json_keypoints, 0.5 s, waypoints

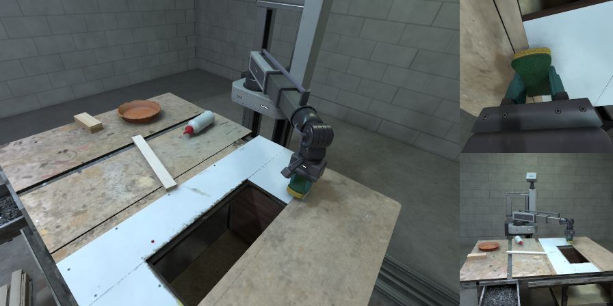R 477 490 36, 0 0 -100, 0 -100 0, 39. Camera 1059 650 552, -62 -50 -60, -66 75 6
{"arm": {"points": [477.2, 490.7, 155.5, 477.2, 520.1, 35.5, 477.1, 460.8, 35.6]}}

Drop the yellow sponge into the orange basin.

{"arm": {"points": [477.7, 490.6, 137.9, 477.2, 519.6, 17.9, 477.1, 461.1, 18.0]}}
